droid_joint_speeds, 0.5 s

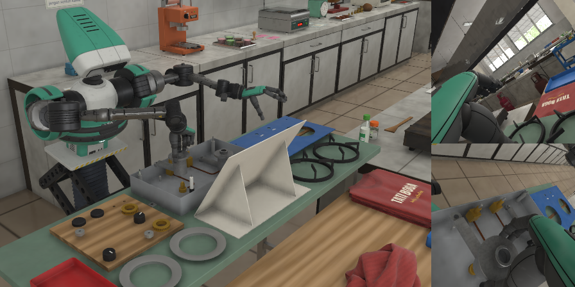R joints 119 21 -103 79 142 -73 -70, 479 37 160, -1 -1 -100, -50 87 0, 67, tips 15 5 124, 24 87 125, 6 88 125, -10 43 56, -22 42 51. L joints 120 101 -106 122 12 -49 78, 556 496 222, 64 30 -71, -64 -31 -71, 96, tips 15 12 123, 21 -106 124, 4 -106 125, -13 -107 122, -28 -104 102. Torso joints 189. Base. Camera 1590 -1054 872, -60 70 -40, 76 65 0

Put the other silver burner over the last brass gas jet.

[-0.07, -0.04, -0.03, -0.02, -0.03, 0.06, -0.03, 0.45, 0.000, 0.000, 0.000, 0.000, 0.000, 0.000, 0.000, 0.000, 0.000, 0.000, 0.000, 0.000, 0.000, 0.000, 0.000, 0.00, 0.00, -0.01, -0.01, -0.01, 0.01, 0.01, 0.00, 0.000, 0.000, 0.000, 0.000, 0.000, 0.000, 0.000, 0.000, 0.000, 0.000, 0.000, 0.000, 0.000, 0.000, 0.000, 0.002, 0.000, 0.000, 0.000]
